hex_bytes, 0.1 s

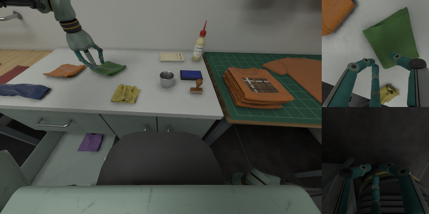R 418 784 34, 0 100 0, -50 0 -87, 24, tips 0 -20 147, 18 10 146, -17 10 147. L -319 286 478, 3 100 4, 43 -5 90, 26, tips 0 45 147, 8 -5 147, -8 -5 146. Base. Head 0 52. Camera 763, 0 79 62, 100 0 0

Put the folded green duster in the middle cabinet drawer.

800800800800800800D488008008008008008008008008008157F485180980A820D0A800800800800800800800800800800800800800800
